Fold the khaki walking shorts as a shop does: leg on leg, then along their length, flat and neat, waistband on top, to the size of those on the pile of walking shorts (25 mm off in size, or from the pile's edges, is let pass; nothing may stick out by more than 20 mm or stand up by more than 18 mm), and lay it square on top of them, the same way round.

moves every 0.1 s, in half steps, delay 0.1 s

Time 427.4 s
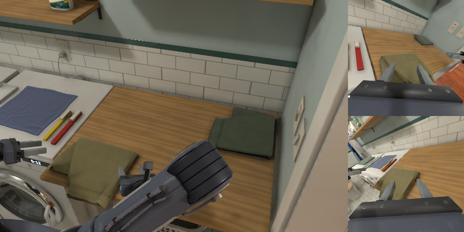C540 R462691413464534587592526529058e511603336 L380691439580534550559474423060e311597397

hold
R501500498 L498500499
R501502498
hold
L500500497
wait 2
R496498502496500499500 L503500500498498503500
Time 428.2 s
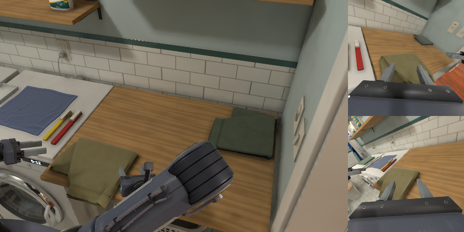C540 R462691413464534587592526529058e512603337 L380691439580534550559474423060e311597397

R493500505488502498500 L504500501494498508500
R491500508485504496500 L507498501490496510500
R489500507484506498500 L507500501488496511500
R488500506482506496500 L509500502487494513500
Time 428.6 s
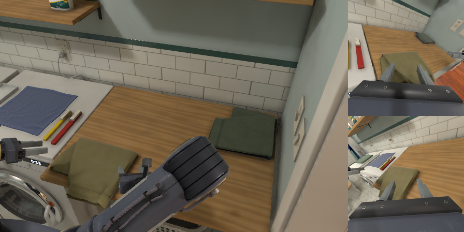C540 R462691414465538585593527526058e509600338 L381691440578538549560474425060e313595396

R488500508480506497500 L509500502486494514500
R487500510480506497500 L509500502485494516500
R487500510478506495500 L510500503483494518500
R487502510477508494500 L512500504483492518500
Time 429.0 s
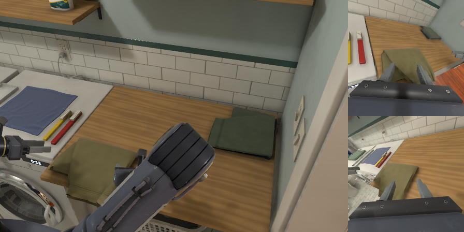C540 R459692416470551580594527518058e502594339 L383692441571551548566473430060e317590392

R486502512474508494500 L513502503482492519500
R484502513473508496500 L513502503481492521500
R484500513473508496500 L513502503481492521500
R486500512475508496500 L510502503482492519500
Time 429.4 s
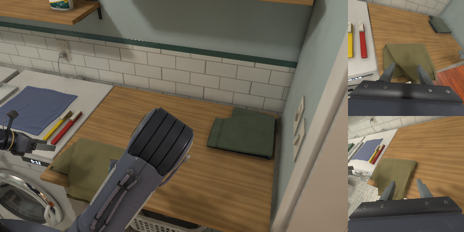C540 R456692419476566571596526508058e493587342 L385692442561566544574473438060e321586388

R487500510478508495500 L508502506486492517500e479512507
R487502510478506495500 L508500506488494516500e459528516
R484502513475506496500 L510500503483494518500e463532524
R483502515474508494500 L513502503479492519500e485524529
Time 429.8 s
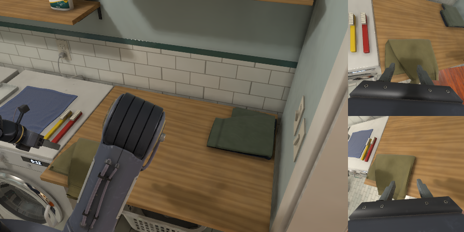C540 R453693422482578560597524498058e480582346 L388693443549578539580477445060e318588389

R483500515472510493500 L516502502478490521500e507518533
R482500513472508493500 L516502502480492522500e517516537
R483500512472508493500 L513500503481492521500
R484500513472508493500 L513502503481492521500
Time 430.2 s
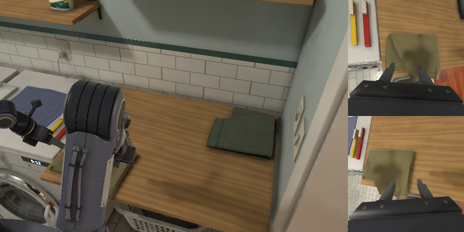C540 R450693425488589545597519488058e463579352 L390693444535589529586481453060e318592395

R484500513474508494500 L513502503482492519500
R486502512475508496500 L513502503482492519500
R487502510475508496500e451516535 L513500503482492519500
R487502510475508496500 L513500503483492518500
